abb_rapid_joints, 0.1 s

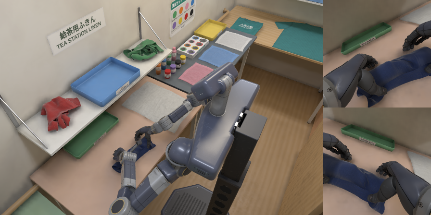R joints 32 49 -102 108 11 -75 98, 433 16 30, 4 34 -94, 99 -14 0, 78, tips 15 0 124, 21 93 125, 4 93 125, -13 94 121, -28 95 107. L joints 66 72 -116 110 39 -38 65, 450 153 29, -4 -29 -96, -99 13 0, 82, tips 15 2 124, 21 -96 126, 4 -95 126, -13 -96 122, -28 -96 107. Torso joints 609. Base. Camera -138 729 1279, 36 -59 -72, -85 -52 0
T_ROB_R: MoveAbsJ [32.2,49.3,-101.9,107.9,10.6,-74.6,97.9], vmax, fine, tool0;
T_ROB_R: g_MoveTo 78.2;
T_ROB_R: Set_thumb [14.8,0.0,124.3];
T_ROB_R: Set_index [21.2,92.9,125.2];
T_ROB_R: Set_middle [4.2,93.4,125.0];
T_ROB_R: Set_ring [-12.8,93.7,121.4];
T_ROB_R: Set_little [-27.6,94.6,107.1];
T_ROB_L: MoveAbsJ [66.3,71.9,-115.7,110.1,38.8,-38.4,64.6], vmax, fine, tool0;
T_ROB_L: g_MoveTo 82.1;
T_ROB_L: Set_thumb [15.0,1.7,124.3];
T_ROB_L: Set_index [21.0,-95.6,125.6];
T_ROB_L: Set_middle [3.8,-95.1,125.7];
T_ROB_L: Set_ring [-12.6,-95.9,121.8];
T_ROB_L: Set_little [-27.8,-96.0,106.6];
Set_torso [608.9];
Set_base [0.0,0.0,0.0];

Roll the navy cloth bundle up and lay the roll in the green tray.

T_ROB_R: MoveAbsJ [32.6,48.8,-102.5,107.2,9.9,-73.7,98.0], vmax, fine, tool0;
T_ROB_R: g_MoveTo 77.9;
T_ROB_R: Set_thumb [14.9,0.4,124.3];
T_ROB_R: Set_index [21.1,93.1,125.1];
T_ROB_R: Set_middle [4.3,93.6,125.0];
T_ROB_R: Set_ring [-12.7,94.0,121.3];
T_ROB_R: Set_little [-27.5,94.4,107.4];
T_ROB_L: MoveAbsJ [66.3,70.9,-116.1,109.3,38.0,-38.0,64.4], vmax, fine, tool0;
T_ROB_L: Set_thumb [15.1,1.6,124.3];
T_ROB_L: Set_index [20.9,-95.7,125.6];
T_ROB_L: Set_middle [3.8,-94.5,125.6];
T_ROB_L: Set_ring [-12.5,-95.4,121.6];
T_ROB_L: Set_little [-27.8,-96.1,106.4];
